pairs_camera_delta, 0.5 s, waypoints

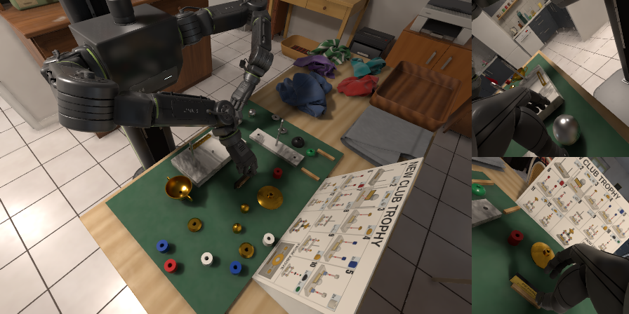R 28 36 697, -4 61 79, 75 55 -38, 29, tips 13 19 104, 20 60 105, 5 60 105, -8 33 55, -18 33 50. L 10 -193 870, -3 61 79, 66 -58 47, 81, tips 13 10 103, 18 -89 104, 3 -90 105, -11 -90 102, -24 -88 86. Base. Camera 657, 3 -61 -79

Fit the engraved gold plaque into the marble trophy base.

R: position x=-1 y=+10 z=+12 rotation rx=+0.0 ry=+0.1 rz=-0.1 grip=+1 thumb thumb_x=+0 thumb_y=+0 thumb_z=+0 index index_x=+0 index_y=-1 index_z=+0 middle middle_x=+0 middle_y=+0 middle_z=+0 ring ring_x=+0 ring_y=+0 ring_z=+0 little little_x=-1 little_y=+0 little_z=+1 | L: position x=+0 y=+0 z=+0 rotation rx=+0.1 ry=+0.0 rz=+0.0 | base forward=+0 left=+0 turn_left=+0.0
